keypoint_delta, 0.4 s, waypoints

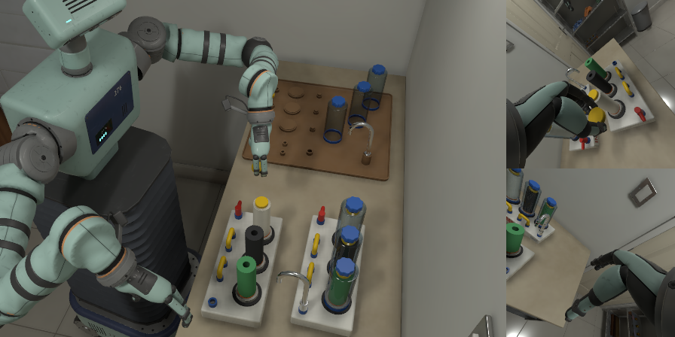R -159 779 385, 0 100 0, 92 0 -38, 81, tips 13 -10 103, 18 89 104, 3 90 105. L 9 877 795, 0 100 1, -13 -1 99, 25, tips 13 -15 104, 18 -53 105, 3 -52 105. Base. Camera 1906, 0 74 67, 100 0 0

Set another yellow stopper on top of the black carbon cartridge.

R500500499500501501500500501 L493501398503500483499499512t501483496i499510497m500507497 B500500500
